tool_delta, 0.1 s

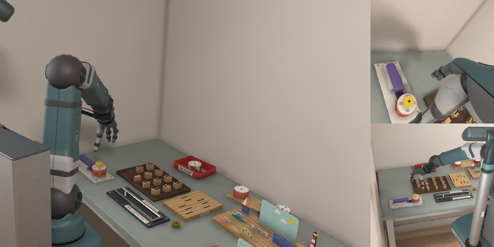R -258 646 1569, -15 99 5, 32 0 95, 96, tips 15 -12 123, 21 102 126, 4 107 125. Camera 1589, 3 33 95, 100 -8 0

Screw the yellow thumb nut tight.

done
